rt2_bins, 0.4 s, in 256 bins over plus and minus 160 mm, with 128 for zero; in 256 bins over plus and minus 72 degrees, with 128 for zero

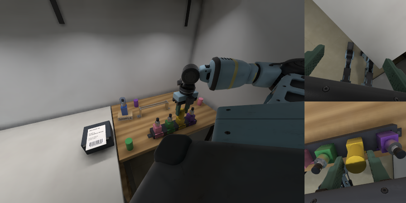R 275 -509 107, 1 0 -100, -56 -83 0, 44. L 442 134 272, 0 0 -100, 0 -100 0, 110. Head -57 34. Camera 183 -74 460, 45 -69 -57, -84 -54 0

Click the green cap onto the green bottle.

0 129 130 151 128 128 128 154 128 128 128 128 128 128 0 128 128
